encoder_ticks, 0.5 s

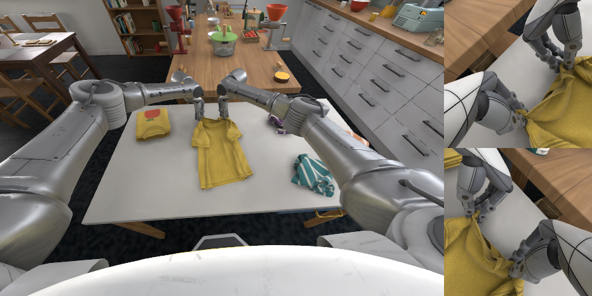R joints 69 24 -63 58 69 -66 27, 777 -71 846, -35 0 -94, 88 35 -33, 1, tips 17 40 136, 25 56 136, 7 57 137, -11 51 132. L joints 80 26 -90 58 91 -53 31, 776 60 844, -36 0 -93, -88 34 34, 0, tips 17 -43 135, 27 -57 137, 6 -48 133, -11 -51 132. Torso joints 723. Base. Camera 132 -6 1413, 60 -5 -80, -9 -100 0
2828,2320,1330,2713,2838,1292,2357,1,17,40,136,25,56,136,7,57,137,-11,51,132,2963,2339,1027,2703,3089,1450,2399,0,17,-43,135,27,-57,137,6,-48,133,-11,-51,132,723,0,0,2048

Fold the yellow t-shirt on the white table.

2872,2227,1339,2486,2912,1277,2233,0,20,66,126,22,41,130,6,48,132,-11,51,132,2950,2209,1116,2420,3144,1358,2199,0,19,-65,126,22,-41,130,6,-46,132,-11,-51,132,722,0,0,2048
